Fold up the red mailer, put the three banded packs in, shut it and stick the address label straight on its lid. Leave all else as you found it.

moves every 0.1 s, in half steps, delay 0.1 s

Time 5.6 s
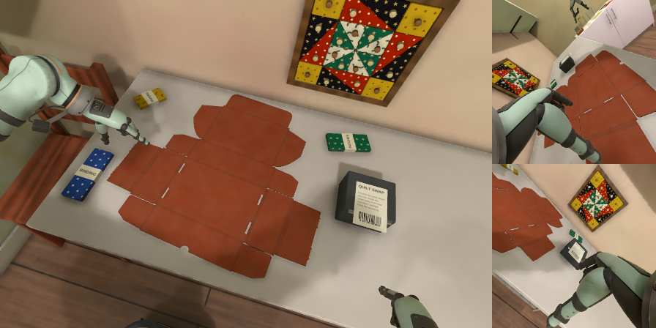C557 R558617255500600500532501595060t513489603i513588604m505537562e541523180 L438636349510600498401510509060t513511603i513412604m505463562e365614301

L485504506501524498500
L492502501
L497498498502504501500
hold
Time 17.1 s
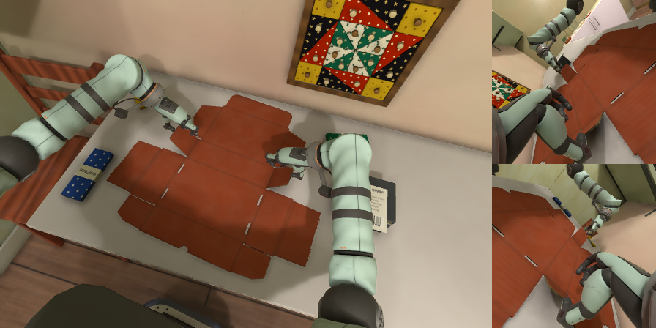C557 R532651342492599511412488547029t511510590i513567591m505537562e548621259 L468651368513599502405512530029t511490591i513432591m505463562e394619323

R452510524507500510500t502504499 L549510484497500488500t502496499
R456520522508500513500 L548518486496500485500t503499500
R460526520510500517500t503497501 L544526488496500482500
R466530519510500517500t503493502 L537530490496500479500t503506502
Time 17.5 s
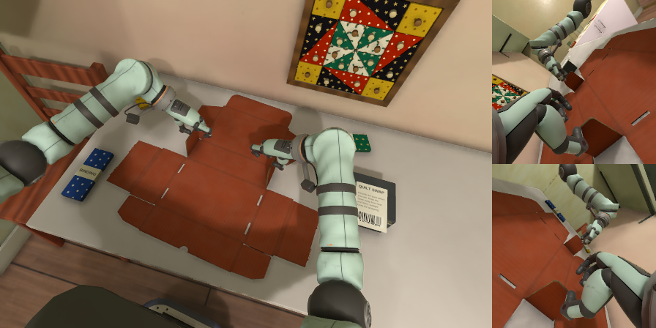C557 R521649346486598517413480546019t511521587i513567591m505537562e545622261 L478649364522598502407520530019t512480588i513432591m505463562e398620323

R467524518511500516500t502492502 L536524489497500480500t502507502
R467516508513500512500t501495501 L529516481500498483500t501505501
R471518499511502508500 L520518480502498487500t500504501
R476524499506502505500t500498500 L516522485503498492500
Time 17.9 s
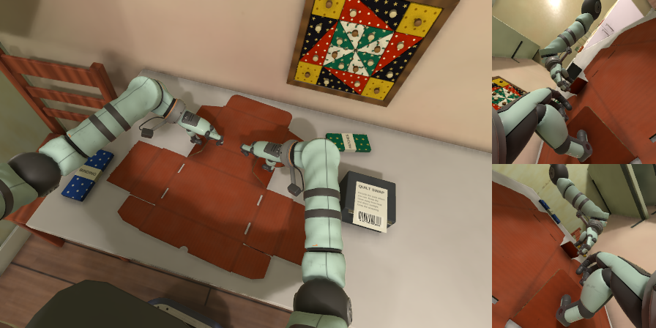C557 R515656350477594524416468544029t514511591i513567591m505537562e539628260 L486656362534594500410532528028t514489591i513432591m505463562e401626318

R483528502504502501500 L513528490t500502500
R492526504t500499500 L508528496503500500500t500501500
R496522502502500497500 L506522499
R496518499501500496500 L502516497503498502500t499500500
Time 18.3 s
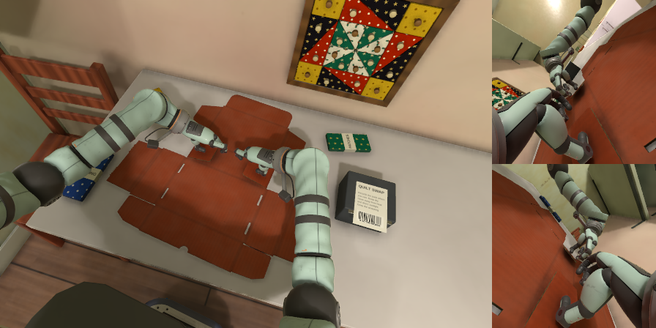C557 R512662351476593527417466544030t514510591i513567591m505537562e536630259 L488662361536593502410534529030t514491591i513432591m505463562e404629315

R497510498t499500500 L500508497
R500502497 L497502498500500500500t499499499
R508484496494496508500t501500500 L493484502488504499500
R516464495486494515500t501500500 L485462506481508498500t501499500
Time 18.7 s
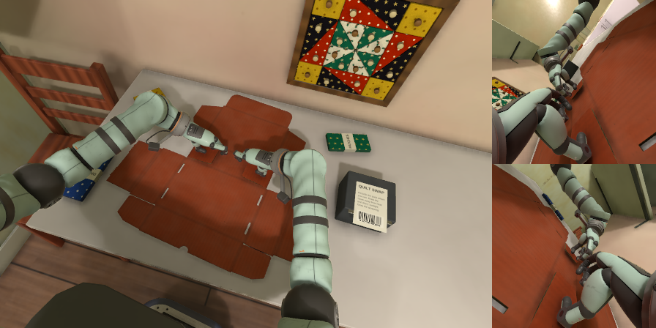C557 R512663351477594526416467544029t512510591i513567591m505537562e535631259 L488662360535594502410533528029t512490591i513432591m505463562e404630315

R524454491486494512500 L477452511483506502500
R528454486488496503500t501501500 L470454510488504506500
R532460481489498494500t500501500 L464460508496502512500
R534466478491498488500 L460468507504502515500
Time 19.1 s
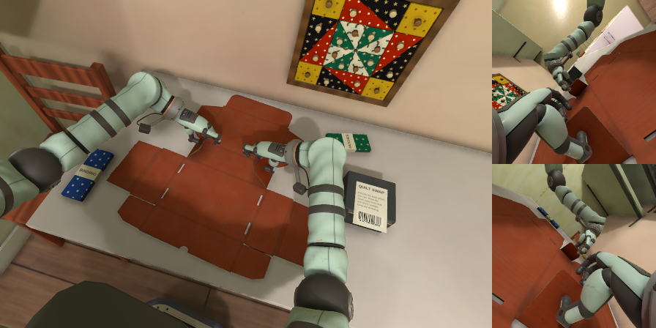C557 R517654349471594516417467544029t513510591i513567591m505537562e539625262 L483654363532594491410533528028t513489591i513432591m505463562e403624320

R527480463490500483500 L455482494504500518500
R515494444490500480500 L449494472504500521500
R501502421490500480500e529526444 L442500444507500520500
R493504402490500483500e530532430 L436504425506500519500
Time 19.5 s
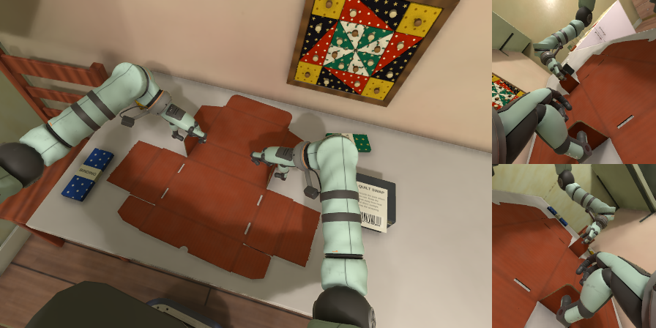C557 R523651339484598509413482546028t513511591i513567591m505537562e547624257 L472651360518598495406519530028t513489591i513432591m505463562e394622321

R493508392493498490500e531532418 L431508419503502512500
R498512392e527528410 L426512422501502506500
R504516394e523524405 L423516426
R505518392e517520400 L422518427
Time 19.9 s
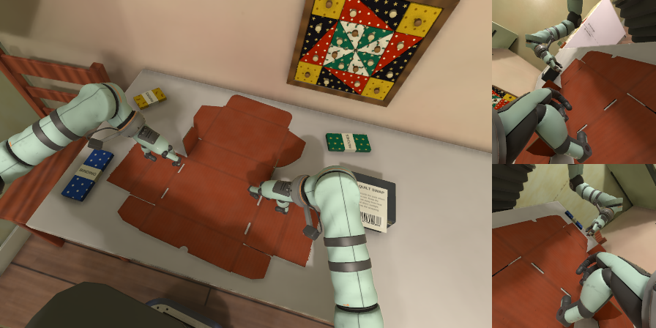C557 R522654316491599506412490546028t513511591i513567591m505537562e553632238 L456653343510599498405510530028t513489591i513432591m505463562e375627314

R500522396e508520402 L426522425e425518437
R494528401e499518404 L433528426e434518431
R490534416e489518417 L447534433e449518435
R488534436e482518437 L465534447
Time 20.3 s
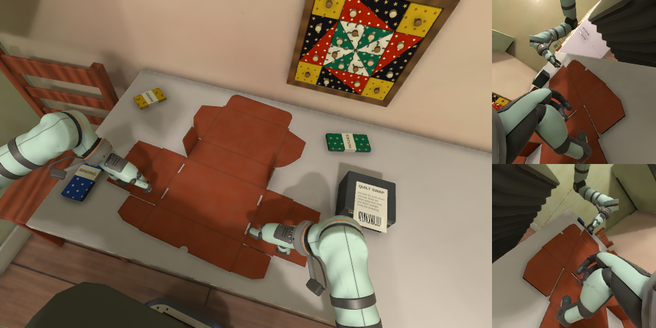C557 R522659294491599505412490546028t513511591i513567591m505537562e555636216 L441659327510599498405510530028t513489591i513432591m505463562e358631300

R491522466 L481522468
hold
R500500500 L500500500
hold
